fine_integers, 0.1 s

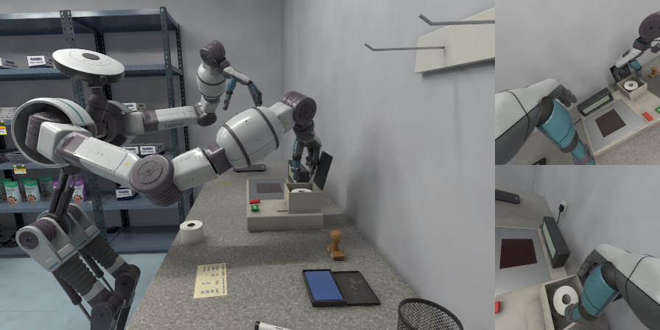R 925 -210 189, -9 5 -99, 71 71 -3, 49, tips 22 10 153, 21 105 155, 8 54 93. L 709 69 422, 0 0 -100, -100 0 0, 119, tips 21 14 152, 30 -130 154, 6 -130 154. Camera 731 -1098 419, 0 98 -22, 100 0 -3
92495,-21001,18895,-11662,-28032,-147,4900,2166,1031,15320,2136,10541,15451,842,5401,9309,70930,6922,42197,22218,-22205,3,11900,2137,1351,15194,2993,-12961,15359,579,-13013,15447

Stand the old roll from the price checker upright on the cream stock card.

92152,-21007,16521,-11780,-27974,-146,4974,2161,1002,15317,2114,10524,15445,840,5392,9309,70938,6912,42183,22216,-22202,9,11900,2137,1351,15194,2993,-12961,15359,579,-13013,15447
